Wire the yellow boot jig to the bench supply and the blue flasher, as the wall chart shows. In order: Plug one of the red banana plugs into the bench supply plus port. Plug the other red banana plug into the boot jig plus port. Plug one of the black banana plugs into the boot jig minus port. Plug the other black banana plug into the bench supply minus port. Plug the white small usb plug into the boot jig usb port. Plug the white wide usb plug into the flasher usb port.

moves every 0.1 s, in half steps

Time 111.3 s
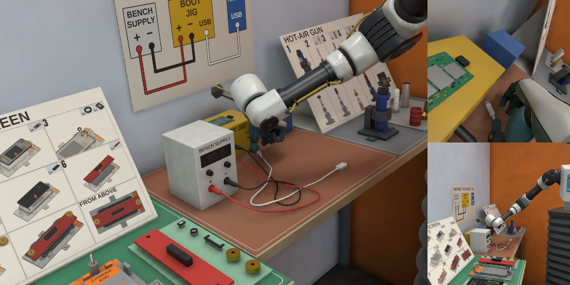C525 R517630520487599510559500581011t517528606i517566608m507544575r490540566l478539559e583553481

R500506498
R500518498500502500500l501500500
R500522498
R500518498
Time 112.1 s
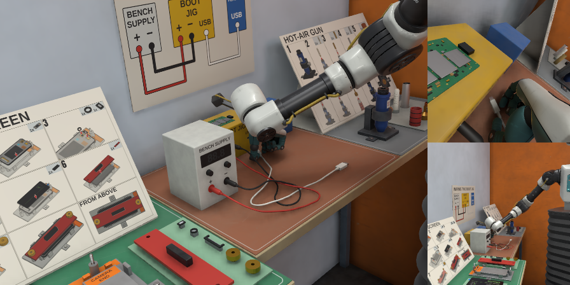C525 R516636520487599510560500580010t517529606i517566608m507544575r490540566l479539559e581559476

hold
Rt501504500i501495500
hold
hold
Ri500495500
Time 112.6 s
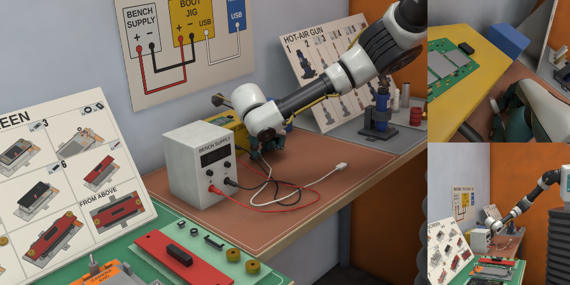C525 R516636520487599510560500580005t518532606i518562608m507544575r490540566l479539559e581559476

hold
Rt500498500i500495500
Rt500497500i501495500
hold
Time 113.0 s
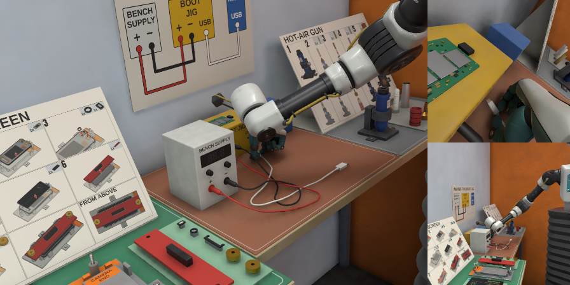C525 R516636520487599510560500580003t518532606i519557608m507544575r490540566l479539559e581559476

Ri501496501
Rt500503500i500498499m500500499
Rt501511496i502492495m500500497r500501498l500500498
Rt502518491i503486489r500500497
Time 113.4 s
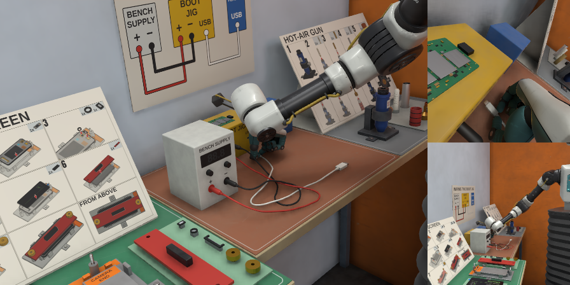C525 R516636520487599510560500580002t518532606i520555608m507544573r490540566l479539559e581559476

Rt502519489i503483487m500500497l501500497
Rt502520489i502480486m500500497r500500497
Rm500500497r500500497l501501498
Rm500500497l500500498
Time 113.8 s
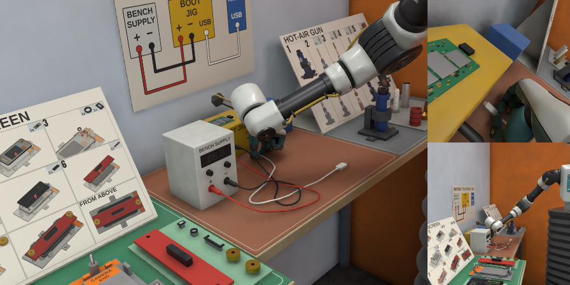C525 R516635520487599510560500580001t518534607i519555608m507544569r490540562l479540556e581558476

Rm500500497r500500497l500500498
R503500495t502518489i504482487m500500497l500500498
R509498491t502517490i504483488m500500497r500501497l500501498
R516498486t502516490i504484489m500500497l500501498
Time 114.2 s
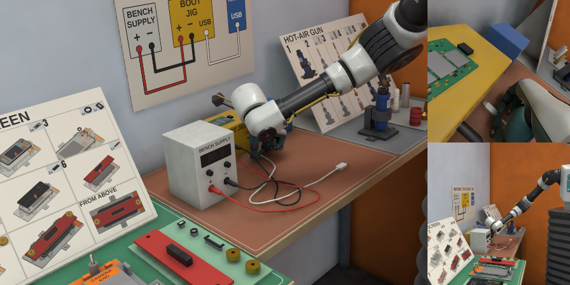C525 R516635520487599510560500580001t518534607i519555608m507544566r490540559l479540554e582558477

R518496483r500501498l500501498
R518494485t502515491i504485490m500501498r500501498
R511490490t501513492i503487491l500501499
R503484495t501508495i502490494m500501498l500501499
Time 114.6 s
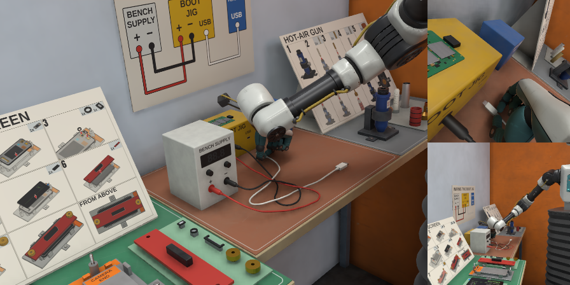C525 R520635517487599510560500580001t518534607i519555609m507544563r490541557l478541552e585556479

R500478498t500506496i501492495r499501499
R500470498
R500466498r499502499
R500464498m500500501
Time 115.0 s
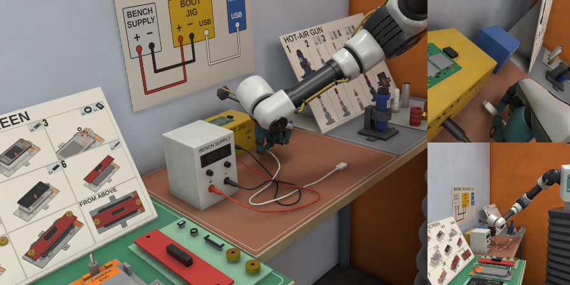C525 R520630517487599510560500580001t518534607i519555609m507545562r490542556l478542551e585551483

R500470498
R500476498
R500486498
R500492498
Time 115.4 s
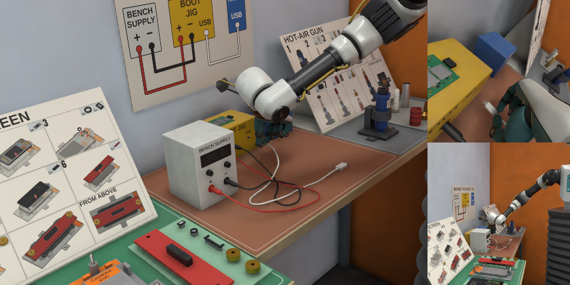C525 R520626517487599510560500580001t518534607i519555609m507545563r489543556l478542551e585545487

hold
hold
Rt500505497i502493496
hold
Rt500504497
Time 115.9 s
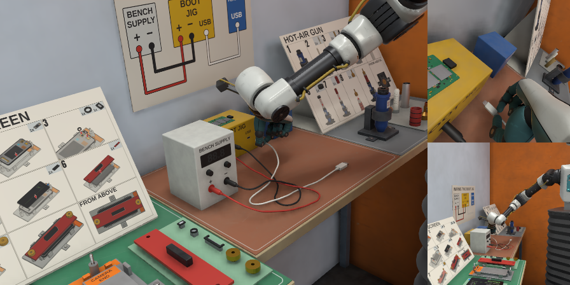C525 R520626517487599509560500580001t518534607i519555609m507545563r489543556l478542551e585545487

Ri501494496
Ri500494496
hold
hold
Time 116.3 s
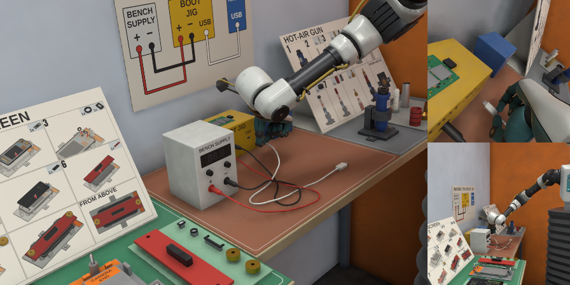C525 R520626517487599509560500580001t518534607i519555608m507545563r489543556l478542551e585545487

hold
R501514496r500500501
R505530493
R507536491
